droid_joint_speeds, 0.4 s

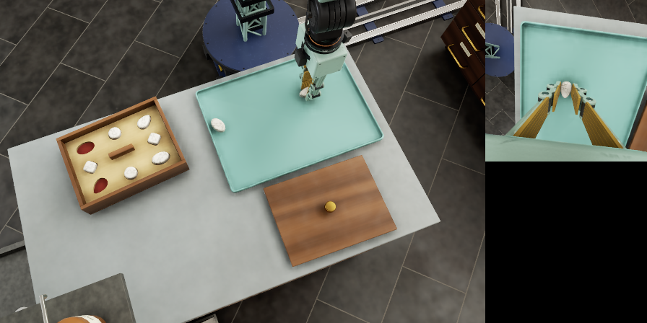R joints 8 41 116 0 23 83, 709 -93 37, 0 0 -100, 100 -2 0, 30. Torso joints 155. Camera 1200 -471 1083, -31 10 -94, 35 94 -2

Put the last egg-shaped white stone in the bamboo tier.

[0.00, -0.02, 0.00, 0.00, 0.03, 0.00, 0.86, 0.000]
